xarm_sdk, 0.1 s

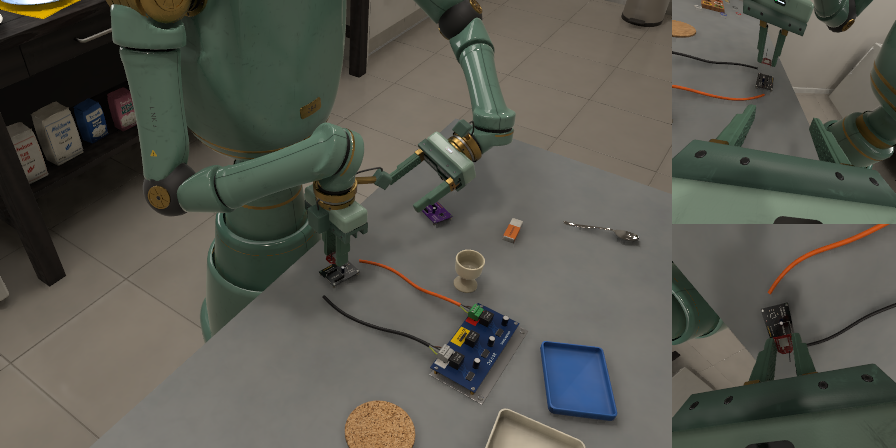R 351 -177 65, 1 1 -100, 97 -24 1, 23. L 366 17 89, -35 -84 -41, -94 34 10, 76. Base. Camera 825 -781 798, -47 59 -66, 78 62 1
right.set_servo_cartesian([351.1, -177.0, 65.2, 179.4, -0.5, 75.9])
right.set_gripper_position(178)
left.set_servo_cartesian([365.6, 17.3, 89.1, 166.8, -65.0, -97.9])
left.set_gripper_position(585)
base.move(0.0, 0.0, 0.0)

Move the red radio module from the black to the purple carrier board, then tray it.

right.set_servo_cartesian([351.2, -177.2, 65.2, 179.3, -0.4, 75.9])
right.set_gripper_position(0)
left.set_servo_cartesian([378.2, 64.8, 78.8, 170.1, -64.9, -103.4])
base.move(0.2, -0.1, 0.0)
